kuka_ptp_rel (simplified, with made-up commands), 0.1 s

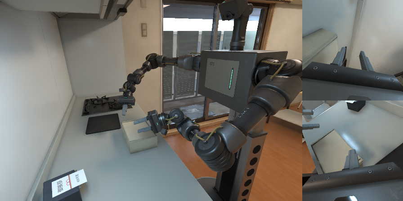R joints 95 55 -122 93 -14 20 -106, 608 -283 145, 35 68 -64, 89 -45 0, 0. L joints 54 8 -102 106 69 -68 -64, 564 -57 161, 89 -33 -31, 32 -5 95, 44. Torso joints 797. Base. Camera 697 616 557, -28 -90 -35, -95 31 -3

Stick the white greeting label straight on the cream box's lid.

R: PTP_REL {A1 -0.17, A2 0.08, A3 0.06, A4 0.46, A5 0.09, A6 -0.46, A7 -0.02}
R: GRIP(0.2)
L: PTP_REL {A1 -0.97, A2 2.28, A3 4.34, A4 -0.60, A5 -7.39, A6 0.38, A7 4.89}
